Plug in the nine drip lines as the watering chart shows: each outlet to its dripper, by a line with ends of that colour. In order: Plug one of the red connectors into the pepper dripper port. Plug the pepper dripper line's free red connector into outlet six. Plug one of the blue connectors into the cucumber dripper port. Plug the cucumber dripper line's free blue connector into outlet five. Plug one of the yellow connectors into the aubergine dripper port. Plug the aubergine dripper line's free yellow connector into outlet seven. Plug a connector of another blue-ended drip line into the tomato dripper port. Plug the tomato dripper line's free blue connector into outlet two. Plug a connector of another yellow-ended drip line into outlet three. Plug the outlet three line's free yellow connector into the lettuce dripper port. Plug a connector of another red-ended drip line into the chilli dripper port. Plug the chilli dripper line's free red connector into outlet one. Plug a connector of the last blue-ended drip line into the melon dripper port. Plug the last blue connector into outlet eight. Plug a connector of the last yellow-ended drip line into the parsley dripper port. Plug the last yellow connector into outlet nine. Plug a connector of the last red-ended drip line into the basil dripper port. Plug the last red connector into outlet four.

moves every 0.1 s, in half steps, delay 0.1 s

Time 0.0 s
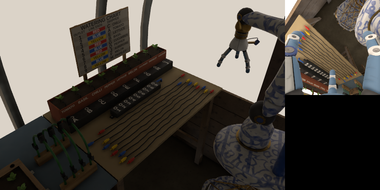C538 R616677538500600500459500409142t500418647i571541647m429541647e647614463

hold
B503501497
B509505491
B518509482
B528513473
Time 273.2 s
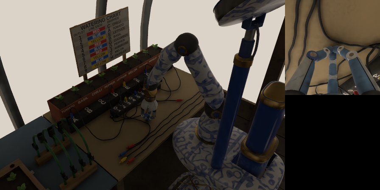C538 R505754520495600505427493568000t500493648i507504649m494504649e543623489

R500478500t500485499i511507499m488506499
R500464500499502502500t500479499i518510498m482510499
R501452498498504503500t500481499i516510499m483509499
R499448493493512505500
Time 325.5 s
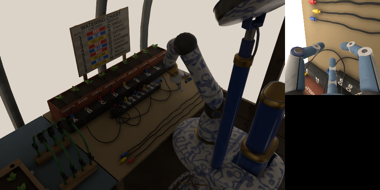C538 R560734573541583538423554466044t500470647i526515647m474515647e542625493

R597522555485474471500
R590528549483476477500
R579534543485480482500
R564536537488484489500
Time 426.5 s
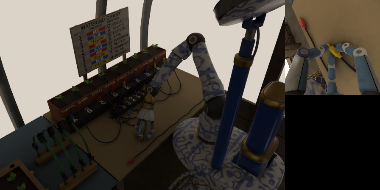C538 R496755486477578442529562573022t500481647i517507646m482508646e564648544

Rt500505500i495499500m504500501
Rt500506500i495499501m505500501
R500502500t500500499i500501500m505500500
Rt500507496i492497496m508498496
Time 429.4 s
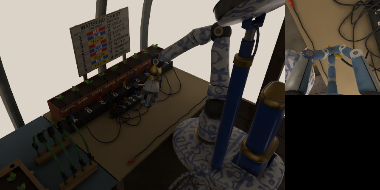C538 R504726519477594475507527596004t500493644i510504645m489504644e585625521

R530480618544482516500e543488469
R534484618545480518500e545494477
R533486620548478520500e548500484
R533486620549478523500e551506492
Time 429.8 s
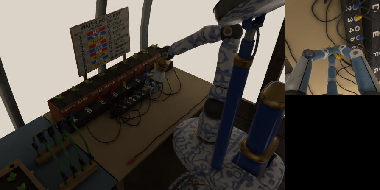C538 R510722546466594502490494599004t500493644i510504645m489504644e595623515

R533486620549478523500t500506496m521494487e553514500
R533486620552476522500t500506497i476496485e553522512
R533486620552476518500e554530522
R532490617551474515500
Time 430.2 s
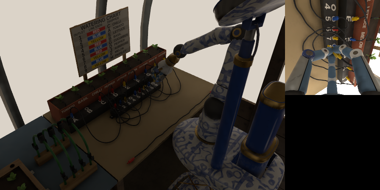C538 R517718573448581527477456587004t500493644i510504645m489504644e607626516

R526504604549474514500t501505497i477497486
R517520588545476510500
R503540564542476503500i476497485
R492558539538476498500
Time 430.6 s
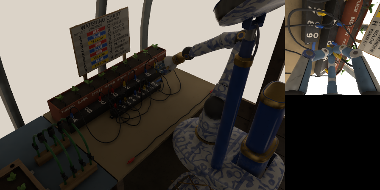C538 R521720595435564541467428561004t500493644i510504645m489504644e617637525

R483570518531478494500m522495487
R481574505526482491500t501504498i476497486
R483564502518486489500
R487550499510490487500m521495487
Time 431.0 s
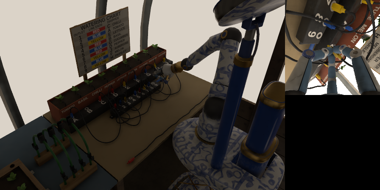C538 R518735599431557544456418537004t500493644i510504645m489504645e603638534

R492534498504496489500t501504498i476497485
R494520499502498492500t501504498
Ri475497485m522495487
Rt501503498
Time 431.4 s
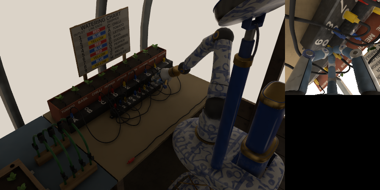C538 R516741599433560543449420533004t500493644i510504645m488504645e595639537

Rt501503498
Rt501503498i476498485
Rt501503499
R498504499t501503499i475497485
R497508498504500500500t501503499i476498485
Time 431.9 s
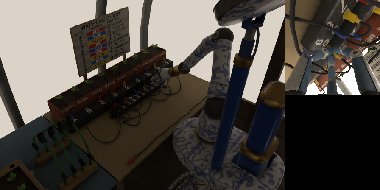C538 R516741599433561543449421533004t500493644i510504645m488504645e595639537

R497510498m522496487
R500512500503500499500
R500510500t501502499i476497485
R500508500t500511493i481490487m519491488
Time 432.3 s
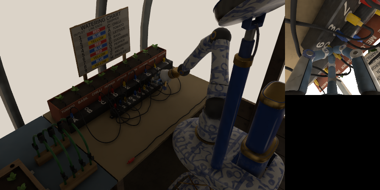C538 R515743598433560545449420531004t500493644i510504645m488505645e592640539

hold
hold
hold
R500502500494502490500
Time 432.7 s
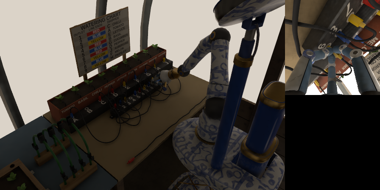C538 R515744598433559545449420531004t500494644i510504645m488504645e592640539

R500502500489500482500
R500502500486500480500
R503504499486502480500
R503506499489500482500
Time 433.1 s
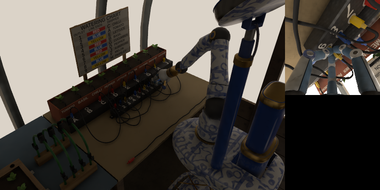C538 R515745598440569541441427536003t500495643i510504645m488504645e591639538

R503506499494500487500
R504508500t500507496
R503510499497500498500i480491487
hold
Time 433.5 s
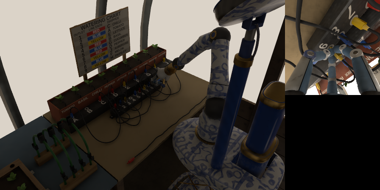C538 R515745598446575537435434539002t500498641i511504645m489505645e591639538

hold
hold
hold
R500502500m519491488
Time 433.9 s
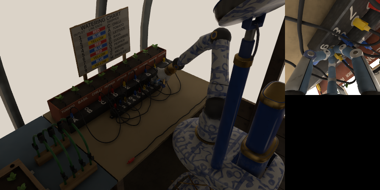C538 R516746598446576536435435539001t500498642i511504645m488505645e593640538

R498500499t500501499i485494492m514494492
R500494500498502496500t500492503i496500498m504500498
R501486498495502493500t500486504i504505501m497504501
R500470500492500491500t500487504i505506501m496505502
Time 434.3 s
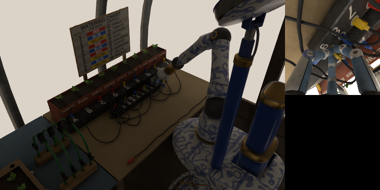C538 R516745598448578536434437541005t500494643i511503645m488504645e593640538

R498460503490500490500i506507502m496505502
R496472507490502490500
R494490506492500491500i501501501
R495500504494500494500m500499500
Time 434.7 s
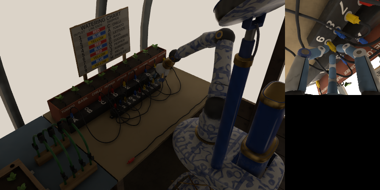C538 R515739599454584530430445546021t500483646i516510647m484509647e597640538

R501500503i499499500m500499500
hold
hold
Ri495497500m505498500
Ri490494495m510495495
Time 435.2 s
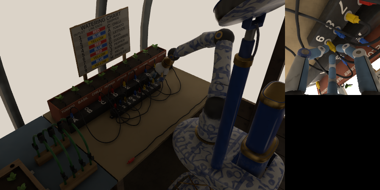C538 R515739599456585529429447547020t500483646i516509647m484509647e597642539

Ri490494495m510495495
Ri490494494m510494494
Ri490495494m510495494
Ri490496494
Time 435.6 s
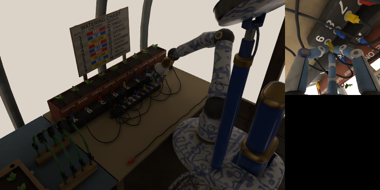C538 R515739599456585529429447547010t500483646i510504644m490504644e597642539

R500500500i490498495m510498495
hold
hold
hold
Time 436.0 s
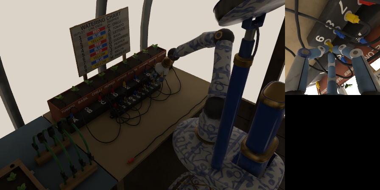C538 R515739599456585529429447547008t500483646i509503644m491502643e597642539

R497512501
R495522502
R497528501
R500532500
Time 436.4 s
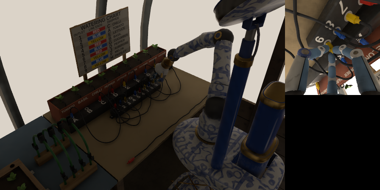C538 R514740599455585529429447546009t500483646i509504643m491504643e596642540

R503532499i492497496m506496497
R503530499m506495497
R498524499
hold
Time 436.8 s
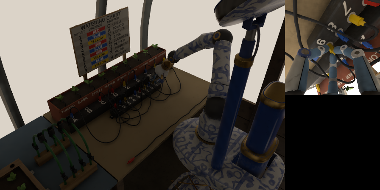C538 R515743599455584530429446546011t500483646i510506643m491508643e595643541

R496522502
hold
R496522502
R495520502
R496512502
R497500501
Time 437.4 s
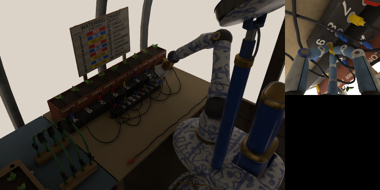C538 R514743599455584530429446546011t500483646i510505643m491507642e595643541

R498492499
R498486499
R500486500i492499497
Ri493500497m509500496
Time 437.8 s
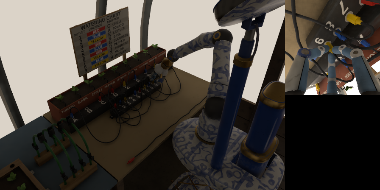C538 R514741599456585529429447547009t500483646i509502643m490503644e595642540

hold
Rm508500497
Rm507499497
hold
R500496500
hold
R501496498
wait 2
R500500500t500498500i509508503m492507503
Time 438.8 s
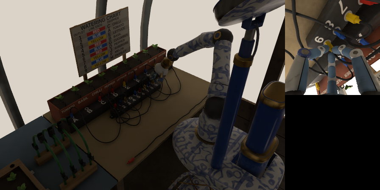C538 R514740599456585529429447547008t500483646i509503643m491503644e596642540

R500502500t500492501i516513504m485512504
R501502498t500488500i522517503m478516503
R505502496i513508501m486509501
R510498494i508504500m495503500
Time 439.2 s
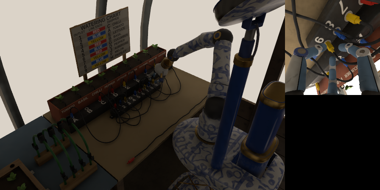C538 R514741599456585529429447547039t500474647i523515646m475515647e596642540

R514492487
R523482479498502499500i504500501m502498500
R532472468497506498500e522470464
R530460451493514496500i499499500e512454447
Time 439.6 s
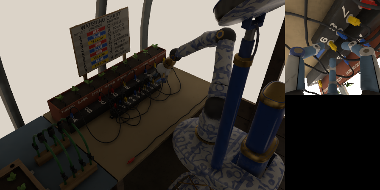C538 R519738596457585529429448548046t500470646i528516647m474516647e598639537

R522452432488524493500e495442433
R509448415480534491500i497499500e475438422
R495452403474540492500i498499500e460440417
R482466393473542491500e450450421
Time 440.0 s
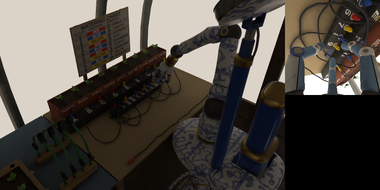C538 R523728579467590527439458567044t500470646i527516647m474515647e597627522

R474480388473544491500e447462431
R467496385473542494500
R463510383474540497500
R461516382474540497500
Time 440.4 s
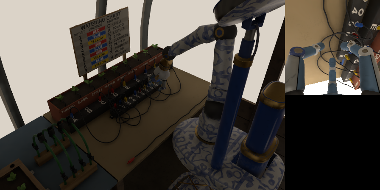C538 R518725554479596518463475590044t500470646i526515647m474515647e585618505

R460516381473538499500
R461516382472536500500
R461516382471534502500e483500497
R461516382470532504500e486502504
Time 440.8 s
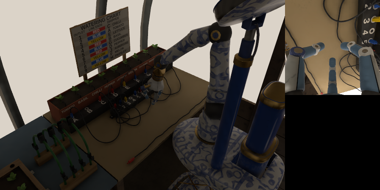C538 R510729528484599505491493599044t500470646i526515647m474515647e578615498

R461516382469532506500e484504507
R462516380467534506500e484506516
R462518380465534505500
R461518382464534507500
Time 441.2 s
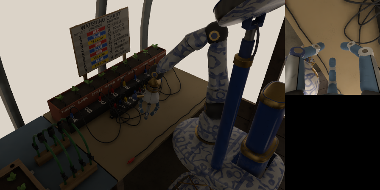C538 R502732501480597488516516597044t500470646i526515647m474515647e574616499

R463518383461536508500
R465518384461538508500
R466522386462536506500
R468530394463532504500
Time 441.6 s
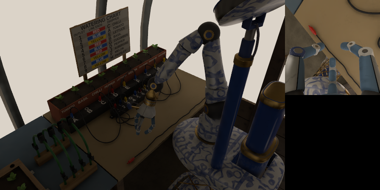C538 R494736475469590469540541582044t500470646i526515647m474515647e568618504

R472536408468528505500
R478540425475524504500
R482538442481518505500
R488530461486512504500
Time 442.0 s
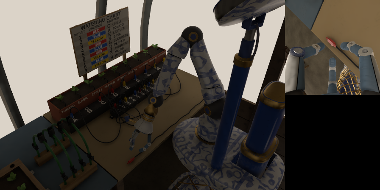C538 R488744456460582458553558562044t500470646i526515647m474515647e553628515

R492518477492508502500
R498508487
hold
R498500499
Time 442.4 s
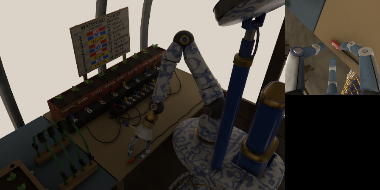C538 R487747452457579456555561556044t500470646i526515647m474515647e545635521

hold
Rt500502500i497498500m503498500
R495508497500498500500t500504500i495497500m505497500
R488518493t500504500
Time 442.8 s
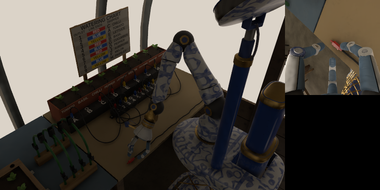C538 R487748452457579456555562557041t500471646i525514647m476514647e545635521

R486526492500498500500t500504500i495497500m505497500
R488530493500496500500t500504500i495497500m505497500
R493524496t500504500i495497500m505497500
R498516499t500504501i495497500m505497500
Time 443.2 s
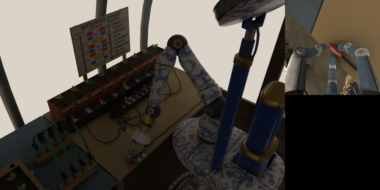C538 R484754450458579455554562558029t500476646i519511647m481511647e539641522

R501508498t500504501i495497500m505497500
Rt500505500i495498500m505498500
Rt500506500i495498500m505498500
Rt500506500i500501500m500501500
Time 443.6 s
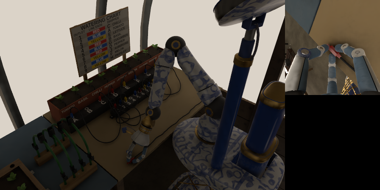C538 R484755450458579455553562558017t500482647i514507647m486507647e537643523

Rt500506500
Rt500506499
Rt500506500
Rt500504498i493498497m507498497
Rt500505497i491496496m509496496
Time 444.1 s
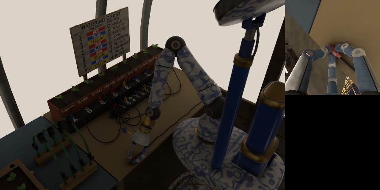C538 R484755450458579455553562558013t500489648i515507647m486507647e537643523

Ri491496496m509496496
Rt500505498i491497497m509497497
Rt500504498
R501500503
R501492503
R499482502
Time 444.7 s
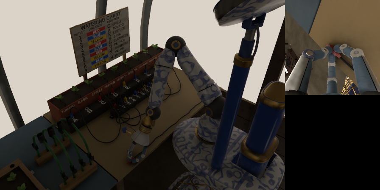C538 R484755450458579455553562558006t500492645i512504646m488504646e537643523

R491462508506494501500t500502499
R482444520514484503500t500502499i493498496m508498496
R471428534525474505500t500503499i491497496m509497496
R462416547535466508500t500504498i490497495m510497495
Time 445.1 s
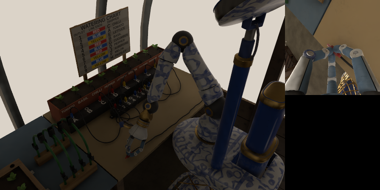C538 R481745453460581458547558567004t500494644i511504646m489504646e543633516

R452410556541460512500t500504498i489496494m511496494e556440410
R446412566548458513500t500505497i488495493m512496493e540462429
R439426576552460513500t500505497i487495493m513495493e520480449
R434442580554460514500t500506497i486494492m514495492
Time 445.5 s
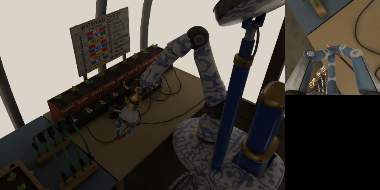C538 R470726467463589475518534592003t500495644i511504646m489504646e555620497

R430462587556462515500t500507496i485494491m515494491
R425476591557466514500i484493491m516493490
R422484594558470512500t500508496i483493490m517493490
R422488594557474509500t500508495i482492489m518492489
